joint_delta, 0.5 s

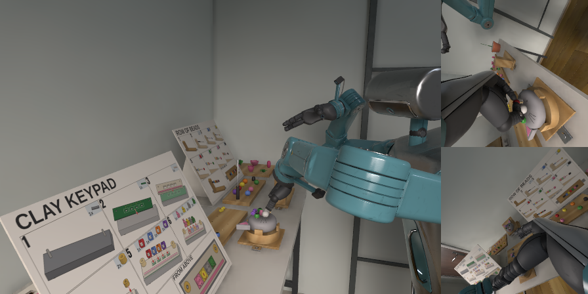R joints 96 52 -16 144 78 -86 149, 478 -127 312, 30 95 -12, 86 -32 -39, 96, tips 15 -12 123, 21 106 124, 4 106 125. L joints 136 46 -102 123 88 -41 -21, 554 69 86, 51 -3 -86, 7 100 1, 1, tips 18 -34 106, 19 -56 108, 7 -45 66. Torso joints 63. Camera 451 915 408, 27 -95 -18, -96 -27 0

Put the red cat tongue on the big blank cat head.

R501500499500500499501500 L490509499508482515508499t500497499i500502499m500501502
